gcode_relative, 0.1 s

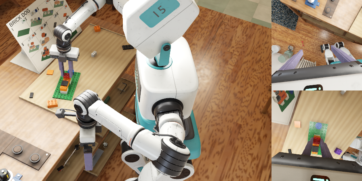R 456 -289 75, 0 0 -100, -98 21 0, 31. L 337 283 269, 0 0 -100, 0 -100 0, 128. Base. Camera 300 973 1338, -10 -67 -74, -99 8 7

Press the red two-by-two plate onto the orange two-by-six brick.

T1 G91 G1 X0.0 Y0.0 Z0.0 A0.0 B0.0 C0.0 S0.2
